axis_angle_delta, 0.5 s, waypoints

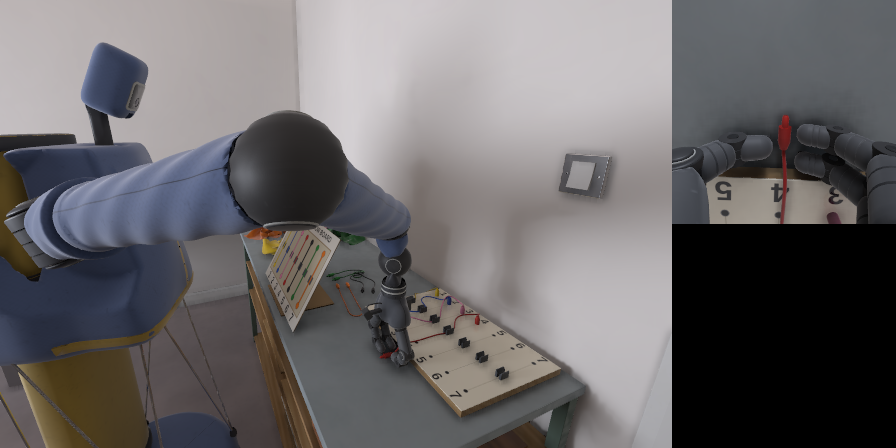R 744 -235 5, 0 0 -100, -23 97 0, 22, tips 0 -23 158, 15 22 160, -15 22 160. Base. Camera 519 -889 566, 13 95 -29, 99 -14 -1

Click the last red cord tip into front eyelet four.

position: 0.0 0.0 -0.3; rotation: 0.68 -0.70 0.19 0.1; gripper: 1.3; thumb: 0.0 0.5 0.0; index: 0.0 -0.4 0.0; middle: 0.0 -0.5 0.0
base: 0.0 0.0 0.0
